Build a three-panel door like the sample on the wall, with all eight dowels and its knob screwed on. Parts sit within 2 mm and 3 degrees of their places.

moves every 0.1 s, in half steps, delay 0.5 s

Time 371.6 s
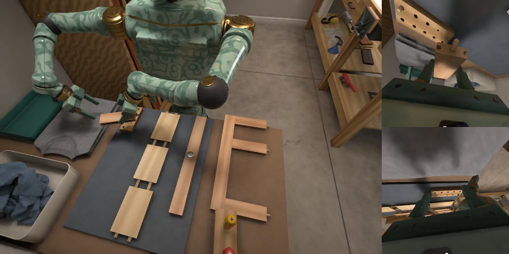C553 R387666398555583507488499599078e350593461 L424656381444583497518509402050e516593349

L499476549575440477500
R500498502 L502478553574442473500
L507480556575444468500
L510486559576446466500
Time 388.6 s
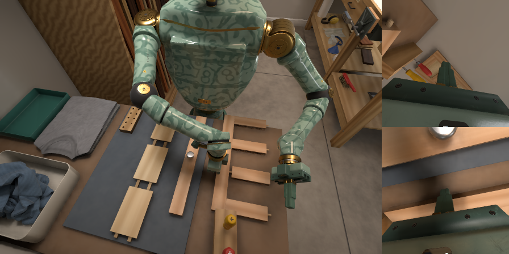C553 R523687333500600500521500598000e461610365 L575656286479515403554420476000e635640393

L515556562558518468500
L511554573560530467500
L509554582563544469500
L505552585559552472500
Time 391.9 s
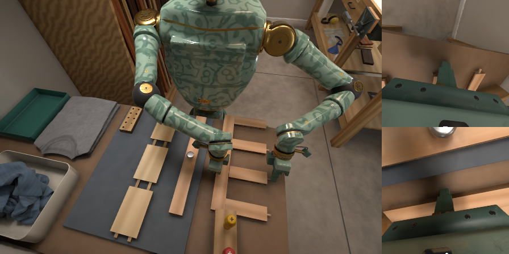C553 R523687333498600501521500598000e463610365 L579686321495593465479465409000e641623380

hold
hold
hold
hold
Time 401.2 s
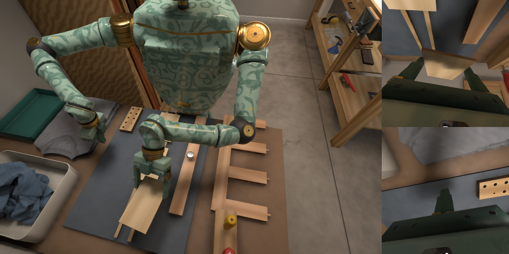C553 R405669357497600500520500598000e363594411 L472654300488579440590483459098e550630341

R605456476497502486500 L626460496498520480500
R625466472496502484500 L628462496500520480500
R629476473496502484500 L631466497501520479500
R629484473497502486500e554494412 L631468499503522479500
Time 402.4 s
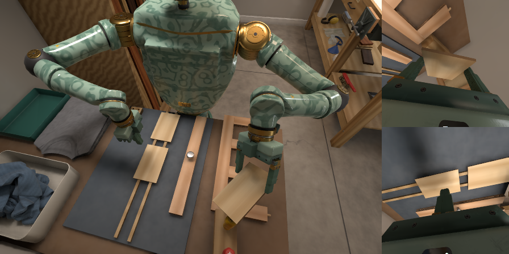C553 R457657346518598496523500597000e385591377 L550630298492583445548455425098e617606363

R628528469495500487500 L598576507543546492500
R626534468495500487500 L573600506540540495500
R622540468497500486500 L548616506530532497500
R614550470497500486500 L528618504518520498500
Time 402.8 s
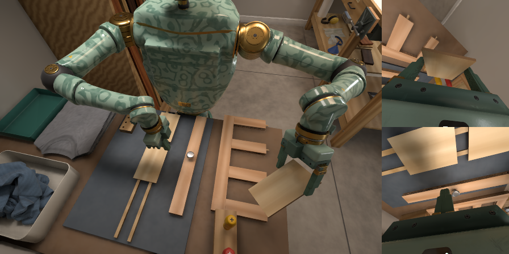C553 R484659340526596494523500597000e404596364 L577630299491593464521466408098e625596374

R603560475495500489500 L517614502508510498500
R572562484496500491500 L508596500
R541556491 L502576500
R515534495497500497500 L498544500
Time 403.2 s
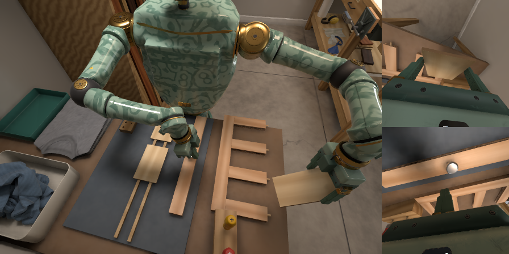C553 R511665333534594493522499597000e426605359 L595647300487599496490495401098e622603370

hold
R498502498
hold
hold
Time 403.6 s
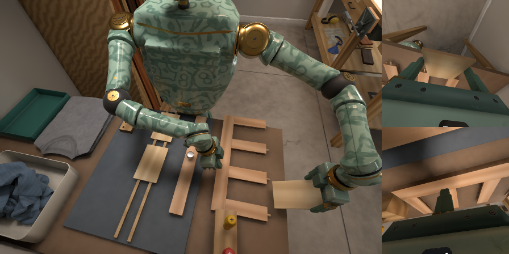C553 R530677329540591492522498598000e442615361 L599669300487599503483501401098e620610369

R498504500
R498508500
R500510500
R500510502
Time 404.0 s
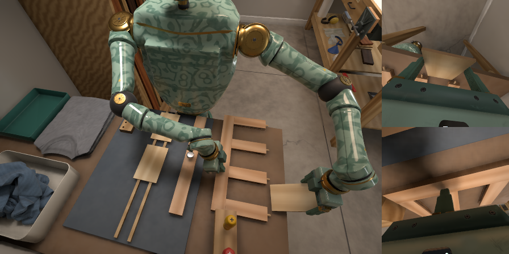C553 R531680329541591492522499598000e443617362 L599673300488599502483500401098e619611369

R500510502
R498510500
hold
L500500500
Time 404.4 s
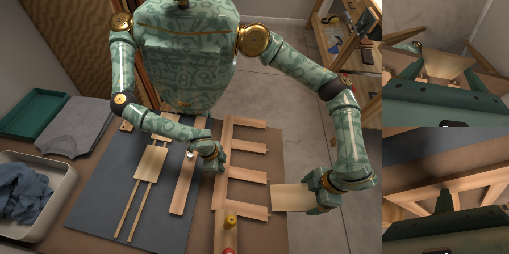C553 R531681328541591492522499598000e443617362 L599673300488599502483500401098e619611369

hold
hold
hold
R498510500
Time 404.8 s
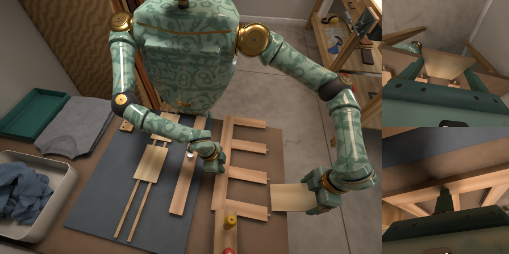C553 R531682328542590491522499598000e443618362 L599673300488599502483500401098e619611369

L492496502500500498500
L480494504499498494500
L477494507500498492500
L482496504
L490498502
L495498505500502500500
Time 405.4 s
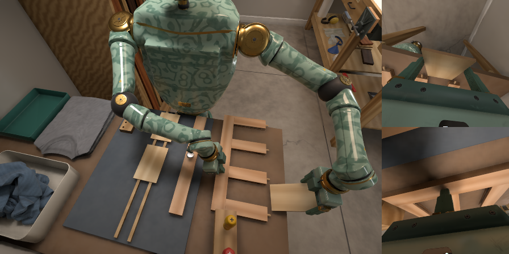C553 R531682328542590491522499598000e443618362 L598673300489599502483500401098e619611369

L497498503500504500500
L495498497500508500500
L495500495500510502500
hold
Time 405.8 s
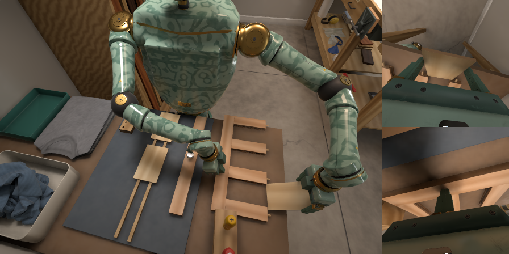C553 R531682328542590491522499598000e443618362 L594672301492600502484501401098e619611369

hold
hold
L500500500502500502500
L502500500503500505500
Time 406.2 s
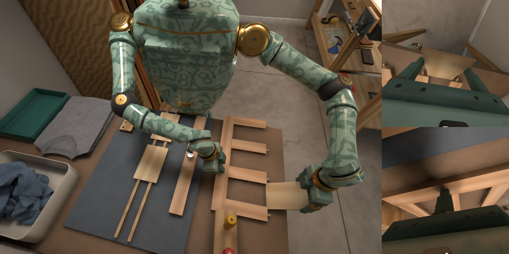C553 R531682328542590491522499598000e443618362 L594672301493600502480500402098e619611369

L506506499504500516500
L510514498505500523500
L512524497507500529500
L510528498507500531500
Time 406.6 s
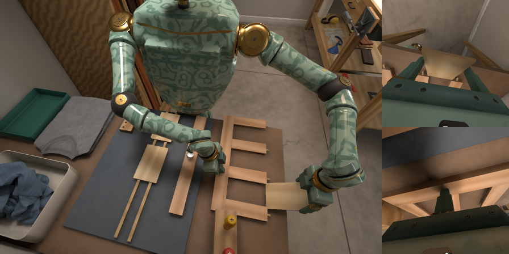C553 R531682328542590491522499598000e443618362 L594672301492600502479500402098e619611369

L506530501505500532500
L502532502505500532500
L500532500507500529500
L494532501506502527500
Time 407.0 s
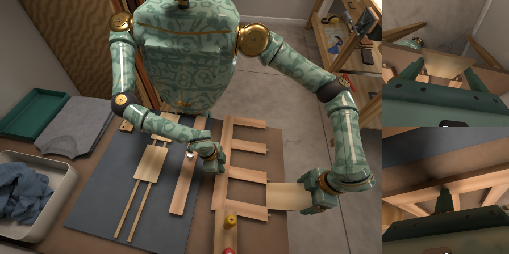C553 R531682328542590491522499598000e443618362 L595675300477597506479501402098e618613368

L492528502505502523500
L492524502504500518500
L494514501502500510500
hold
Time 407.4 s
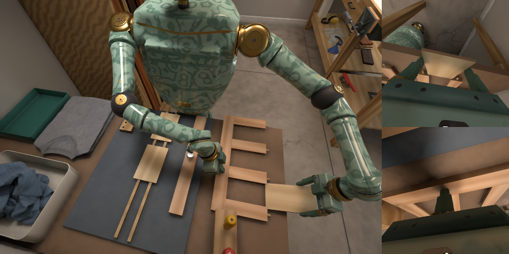C553 R531682328542590491522499598000e443618362 L596681300457590509480500402098e615617367

hold
hold
L486498503
L469498507
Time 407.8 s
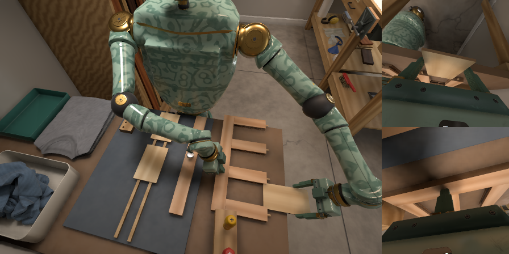C553 R531682328542590491522499598000e443618362 L595686300443581512480500402098e608623361

L459500509
L457500510
L457500510500502500500
L457500510
L457500510
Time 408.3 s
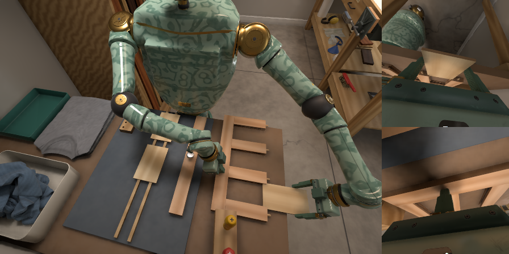C553 R531682328542590491522499598000e443618362 L593686301443581512480500402098e609623363

L457500510
L459500509
L465500508500500500512
L479498505
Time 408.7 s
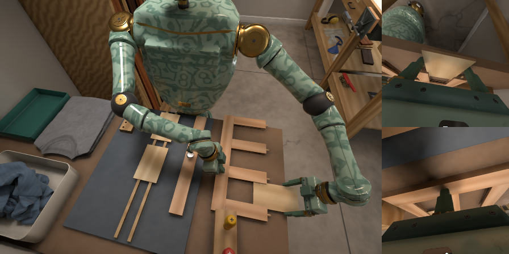C553 R531682328542590491522499598000e443618362 L584686303443581512479500402098e611624366

hold
hold
hold
hold
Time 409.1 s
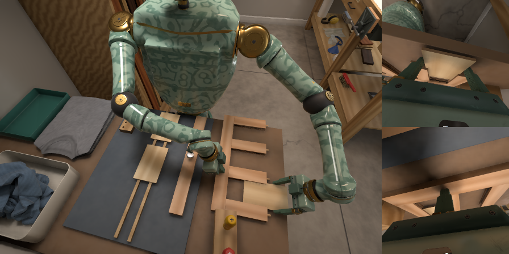C553 R531682328542590491522499598000e443618362 L575686304443582512479500402098e612625368

L520504496496500482500
L541506491492500463500
L557504487488500447500
L563504488489500441500
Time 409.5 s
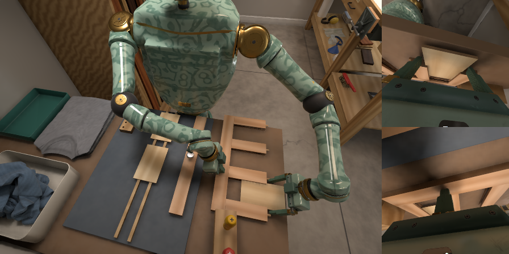C553 R531682328542590491522499598000e443618362 L573686305443582512479500402110e612625368

L559502487490500445500
L547500489490500457500
L527500492494500475500
L510500498498500490460
